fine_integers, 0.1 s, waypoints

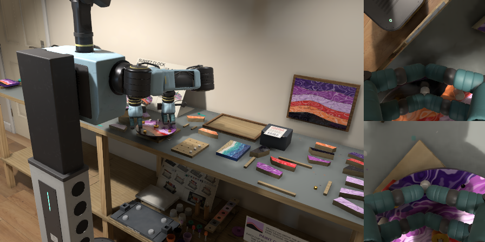R 475 -57 38, 7 4 -100, -70 -71 -8, 2, tips 19 -8 109, 19 10 108, -19 5 108, -19 -5 107. L 330 24 37, 1 -1 -100, 70 72 0, 0, tips 19 7 109, 19 -6 108, -19 -5 104, -19 5 104. Base. Camera -676 -919 649, 77 52 -38, 57 -82 4
47547,-5675,3825,-28484,11628,-754,152,1857,-814,10860,1857,958,10757,-1857,536,10772,-1857,-513,10734,33008,2435,3677,11766,28969,-55,0,1855,721,10861,1857,-593,10843,-1857,-503,10384,-1857,546,10377,0,0,0

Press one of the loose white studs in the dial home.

47449,-5687,2595,-28504,11639,-548,0,1857,112,10262,1857,-239,9944,-1857,-414,9997,-1857,431,9963,33082,2531,2366,11895,29092,-12,0,1855,667,10760,1857,-450,10769,-1857,-620,10734,-1857,646,10777,8,36,0
